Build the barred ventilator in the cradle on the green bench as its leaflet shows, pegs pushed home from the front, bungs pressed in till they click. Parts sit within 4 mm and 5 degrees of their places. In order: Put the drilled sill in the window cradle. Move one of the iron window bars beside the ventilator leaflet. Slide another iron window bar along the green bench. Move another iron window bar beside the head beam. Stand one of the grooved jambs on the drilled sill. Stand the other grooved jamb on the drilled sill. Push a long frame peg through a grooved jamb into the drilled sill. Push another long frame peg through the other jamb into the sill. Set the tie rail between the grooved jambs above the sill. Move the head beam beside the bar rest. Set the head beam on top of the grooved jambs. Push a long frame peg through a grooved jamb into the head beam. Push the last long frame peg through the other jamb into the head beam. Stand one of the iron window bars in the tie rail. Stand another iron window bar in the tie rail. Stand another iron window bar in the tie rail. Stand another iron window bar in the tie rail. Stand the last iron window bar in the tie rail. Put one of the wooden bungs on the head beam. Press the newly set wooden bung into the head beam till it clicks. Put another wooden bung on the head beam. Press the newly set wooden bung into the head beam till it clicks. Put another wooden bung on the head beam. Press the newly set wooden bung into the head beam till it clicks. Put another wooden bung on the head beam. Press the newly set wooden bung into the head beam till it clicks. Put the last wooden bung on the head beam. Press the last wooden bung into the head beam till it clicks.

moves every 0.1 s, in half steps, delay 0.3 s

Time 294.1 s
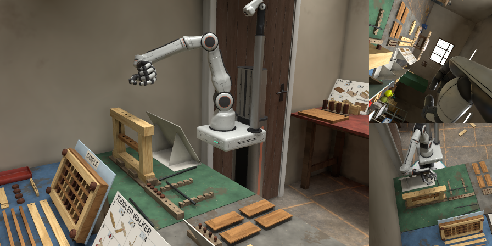C516 R437572688456523413589498454006t524547655i525586657m509562605r486557594l470556585e534523759

hold
hold
hold
hold
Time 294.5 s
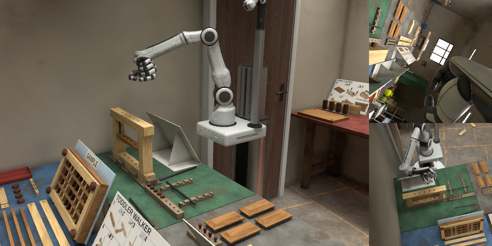C516 R437567688456523413589498454006t524547655i525586657m509562605r486557594l470556584e534516759

hold
R501520476497512494500
R500544452494524485500
R503556440492528483500
R505556442492530483500
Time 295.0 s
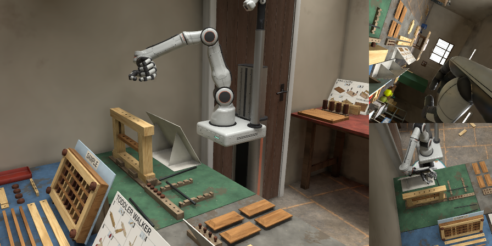C516 R437567687455523414588498453006t524547655i525586657m509562605r486557594l470556584e534516759

R507554440492530481500
R507552440494530479500
R503550442494532479500
R503546442496532481500
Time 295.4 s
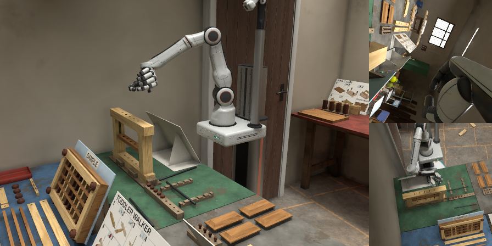C516 R436580675441525423575483436006t524547655i525586657m509562605r486557594l470556584e537515757

R501544442496530481500
R501542440496530479500
R501544440499530478500
R501544442498528480500
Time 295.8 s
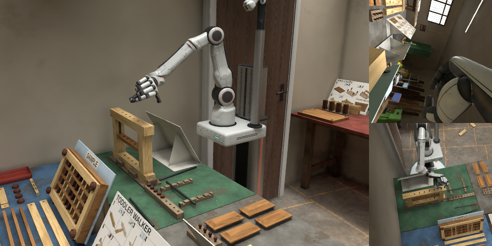C516 R436591662429532438555471422006t524547655i525586657m509562605r486557594l470556585e540515755

R501542444498528480500
R503544444499528478500
R503546444499528476500
R502548450501528476500
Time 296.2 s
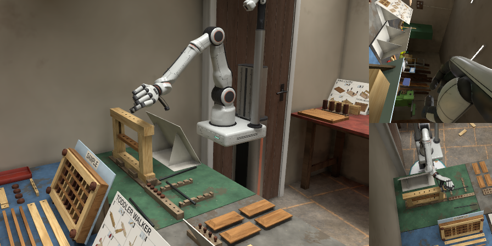C516 R434601650423544454531463413006t524547655i525586657m509562605r486557594l470556585e540515750

R500552450501528476500
R500552454499526478500
R497558457499526478500
R497560461499526478500
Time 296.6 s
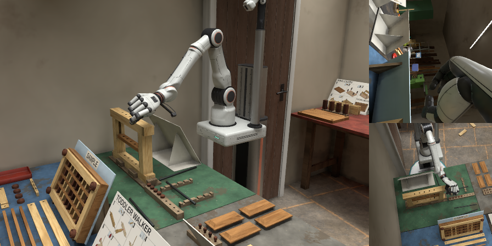C516 R434613639424558471504460408006t524547655i525586657m509562605r486557594l470556585e537517743

R496564467499526476500
R497568471499526476500
R499572476501526476500
R498576480501526476500
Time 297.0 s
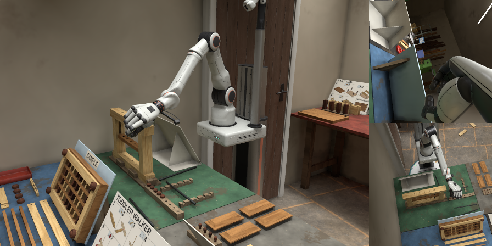C516 R433626630432571486478461410006t524547655i525586657m509562605r486557594l470556585e532521732

R498580486501524476500
R499582490501524476500
R497582494501526476500
R495584493499526476500
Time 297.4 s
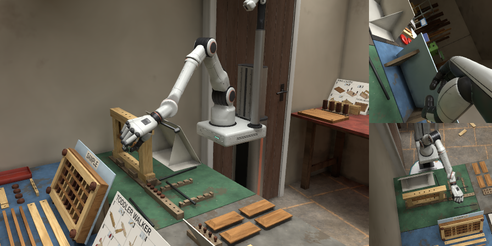C516 R432644626445584499454468417006t524547655i525586657m509562605r486557594l470556585e527528720

R495582495499526476500
R495582495499526478500
R497584494497526477500
R497588494497524477500
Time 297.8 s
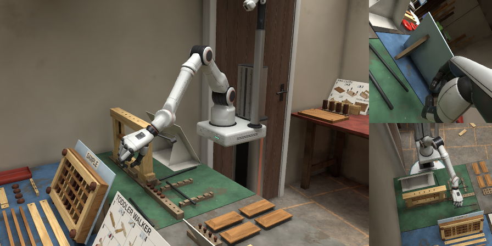C516 R432663624463593508434480428006t524547655i525586657m509562605r486557594l470556585e521538710

R499588494496522479500
R501588494496518481500
R502572496497512488500
R502554500499506494500
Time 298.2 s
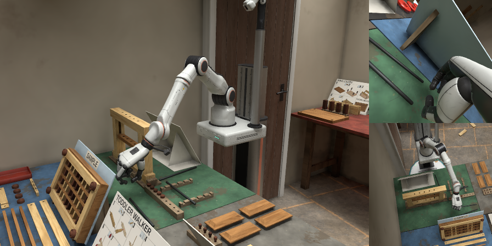C516 R432683623483598512418493443006t524547655i525586657m509562605r486557594l470556585e514550701

R502526500
R500506502
R500496500498500502500
hold
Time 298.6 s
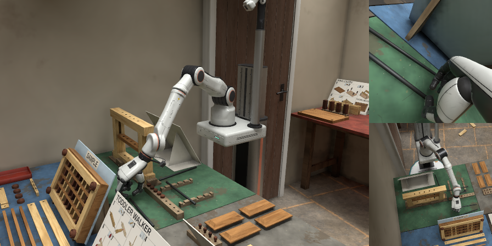C516 R433698622492599513414500450006t524547655i525586657m509562605r486557594l470556585e510562696

hold
hold
hold
R500496504
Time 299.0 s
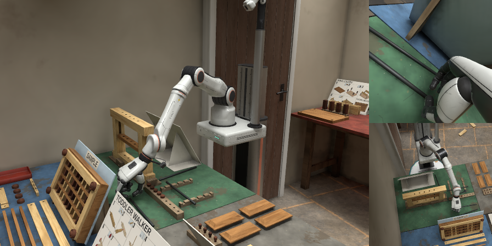C516 R433698622492599512414499450006t524547655i525586657m509562605r486557594l470556585e510563696

R497496506
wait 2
R502498502
hold
R502500502
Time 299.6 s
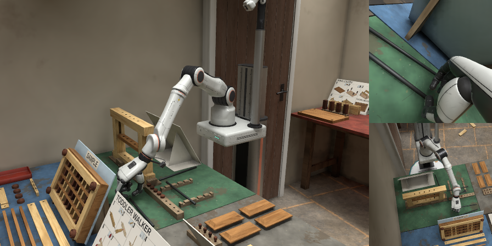C516 R433698622492599512414499450006t524547655i525586657m509562605r486557594l470556585e509563696

R502504502
R502508502
R502510502
R502510504
R502508504
R502508502
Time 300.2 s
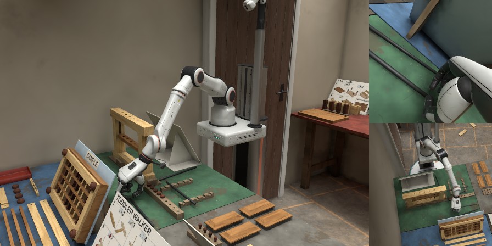C516 R433700622492599512414499450006t524547655i525586657m509562605r486557594l470556585e509563695

R502508502
R502506502
R500504502
R500506502
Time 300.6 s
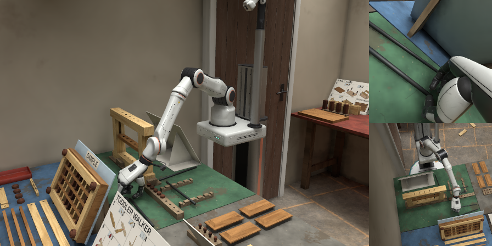C516 R433702622492599512414499450006t524547655i525586657m509562605r486557594l470556585e509565695

R500508502
R502498502
hold
hold
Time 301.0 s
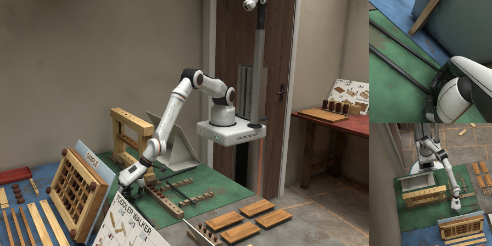C516 R433704622492599512414499450006t524547655i525586656m509562605r486557594l470556585e509566694

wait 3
Rt500501500i500499500
Rt500505500i500495500
R500500502
Rt500504500i501495500
R502500504500500498500t500498500i500495500
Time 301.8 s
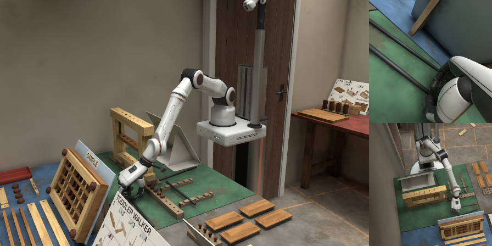C516 R433704622492599512414499450005t524548655i525586657m509562605r486557594l470556585e509566694

R502500504i500495500
Rt500500499i500499500
Rt501505498i501498498m500500498r500500498l500500498
Rt501508497i501495496m500499495r500500496l501500496
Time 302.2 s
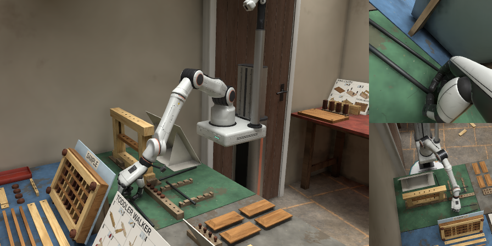C516 R433703622492599512414499450000t524550655i526580657m509562605r486557594l470556585e509566694

Ri501495497r500500496
Ri501494498m500500495r500500496l501501496
Rt501507498m500500495r500500496l501501496
Rt501508497i501493497m500500496r500501496
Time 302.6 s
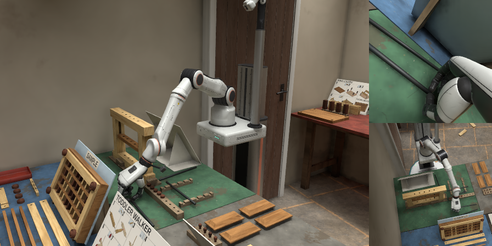C516 R433704622492599512413499450000t524552654i526579656m509561602r486557591l470556582e508566695

R500500502m500500496r500501496l500501497
Rm500500496r500501496l500501497
R500496502m500500496r499501496l500501497
R502474502505500505500m500501497l500501497
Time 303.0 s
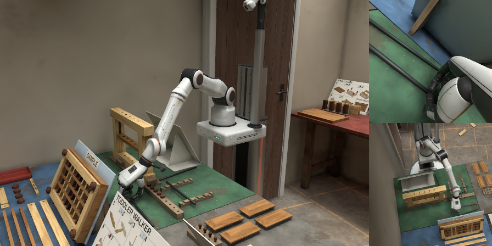C516 R433704622492599512413499450000t524552654i526578656m509561596r486557586l470557577e508566695

R502440500513500510500t501507497i501495497m500501497r499502498
R502408496520500515500m500502498l500501499
R504396497526500515500i501494497r500502499l500501499
R504390497528500516500t501508497i501493497r500502499
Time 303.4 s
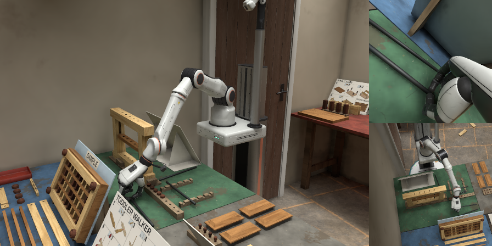C516 R433700623490598515413499450000t524552654i526578656m509562591r486558581l469558573e509565695

R504388498530500516500
R502388498532500518500i502492496
R504394498534500518500t501508496
R504408497534500518500
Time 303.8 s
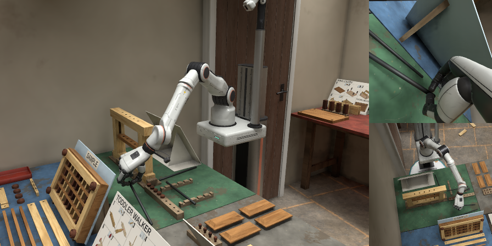C516 R433678623479592532414498449000t524552654i526579657m509563589r486561580l469560572e516558695

R504426497534500518500
R502442498536500518500
R504450500536500518500
R504456500534500520500
